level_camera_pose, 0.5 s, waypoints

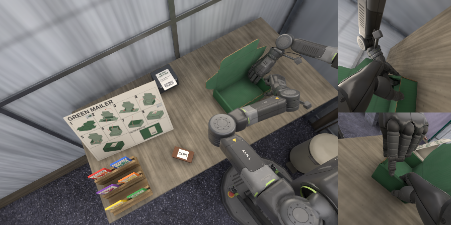R 371 983 584, 0 100 -1, -80 -1 -60, 4, tips 15 54 123, 21 73 125, 4 72 124, -13 70 121, -28 80 110. L 384 920 498, -25 92 30, -34 21 -92, 40, tips 15 -9 127, 15 -84 129, 6 -43 72, -10 -41 63, -21 -39 57. Base. Camera 1008, -11 92 39, 99 11 0
R593746396500600499420499440004t500500500i500500500m500500500r500500500l500500500 L596730374475592530466521408040t500500500i500500500m500500500r500500500l500500500 B500500500

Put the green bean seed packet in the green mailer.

R593747396500600499420500440000t503519491i499484496m500495499r500497499 L573721368478594527469519407058t500514497i499485497m500500502r500500502l500500502
